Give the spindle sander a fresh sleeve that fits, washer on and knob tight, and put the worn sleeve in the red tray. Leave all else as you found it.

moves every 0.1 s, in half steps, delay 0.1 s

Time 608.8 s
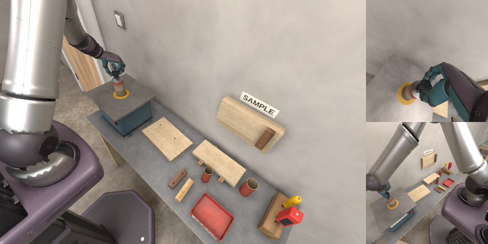C550 R418631442500600499570501572032t515523624i524570625m506570625r490540559l479540554e431521361

R500494496502396502500r500501498l500501498
R500490498502432502500r500501498
R500490498502466502500m500491497l500501499
hold
Rt501520495i499489498m500490497r499502499
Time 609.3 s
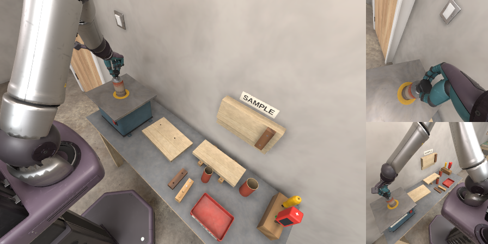C550 R418631442500600499509501600033t515523624i524570625m506571625r490542556l478542551e443520353

hold
hold
R502478496500502500500
R505460490500506500500
R522458463500518500500t502519495i498491497m499491497
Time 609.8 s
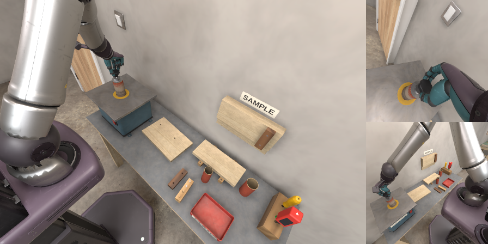C550 R418630442500600499507501600033t514523624i524570626m507571625r490543556l478542551e444519352

R540474434500530500500
R553508413500542500500t502518496i499491498m500492497
R555542409500550500500t502520495i499490498m500491497
R546578425500554500500t502522494i499489497m500490496
R535606444500556500500m500490497
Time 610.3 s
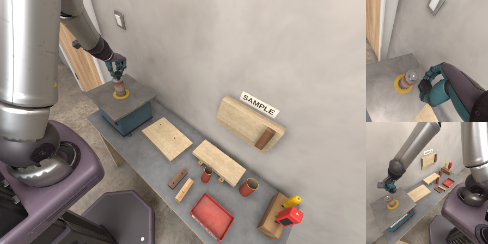C550 R426627430500600500528500596033t515523624i524570625m506571625r490543556l478542551e438512344

R522622465500556500500
R513626479500554500500t502523494
R505612490502542500500
R502592494502530500500
R502566494
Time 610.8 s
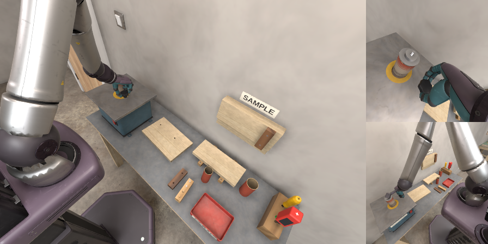C550 R431651423499600499562501578032t515523624i524570625m506571625r490543556l478542551e438523360

R500542496t502517496i499491498m500492497
R500522496t500506499i500497499m500497499
Rt500499500i500501500m500501500
R500502496t500497500i500503500m500503500
Rt500495500i500505500m500505500
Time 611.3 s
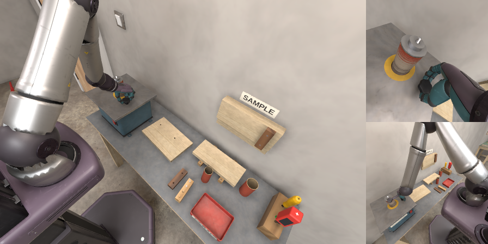C550 R431661423499600500567501574035t514522624i525571625m507572625r490543556l478542551e438530367

Rt500494500i499507500m500507500r500498504l501498503
Rt500496500i499504500m500504500l500499503
Rr500498507l500499504
R500494498r500500504l500499502
R500478498t501500500r500500502l501498504
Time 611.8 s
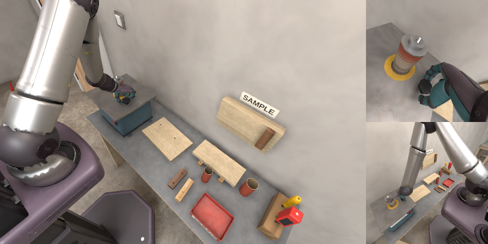C550 R431661422499600500567501574047t514516624i524577625m507578625r490541560l478541554e438530368

R500458498r500500502
R500444498r500500502l501499503
R500442496r500500502
R502458496r500500502l500500502
hold
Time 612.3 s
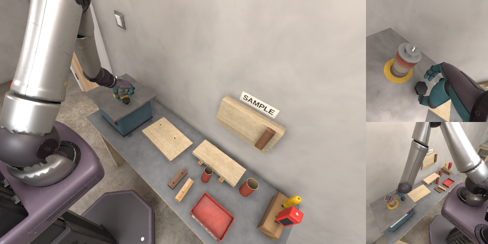C550 R431653423499600500567500574047t515516624i524577625m507578625r490541564l479539559e437525362

Rr500499501
hold
R500498498
hold
Rt500499500i500502500m500499500
Rt500494501i499509502m499490497
Rt500484501i496518501m498472478
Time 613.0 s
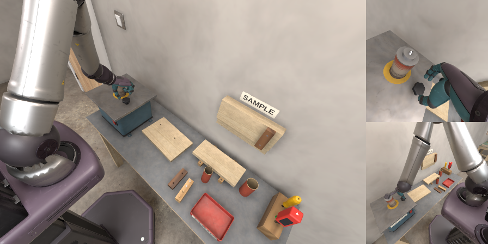C550 R431651422499600500567501574048t515515624i524578625m507578625r490540566l478539560e436523360

Rt500477499i493523499m499470463
Rt500479498m501478460
Ri495510497m501492475
Rm501497489
Ri499502499m501499494
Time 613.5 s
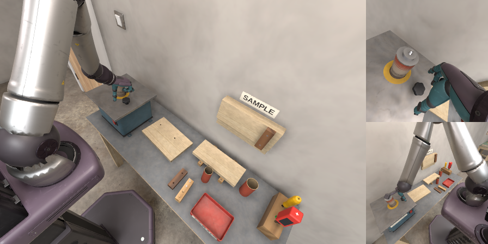C550 R431651423499600500567501574070t515489623i516603625m506544580r490540566l478539560e436523360

Rm500500495
hold
hold
hold
R498470502500494500500t500508501i500496500
R494440508500488498500t500515501i500488501
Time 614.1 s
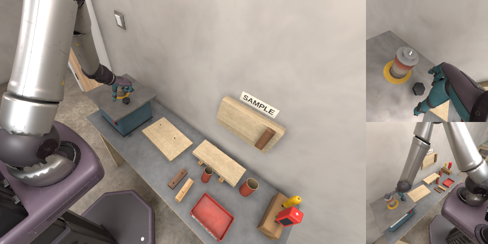C550 R431651423499600500567501574069t515488623i515602625m506543574r490540566l478539560e436523361

R487406519500480498500t500514499
R478390533500476500500t500511494
R463402558500472500500t500511488i500493490
R451428581500470500500t501511485i500491486
R449470585500472500500t501510488i501490483
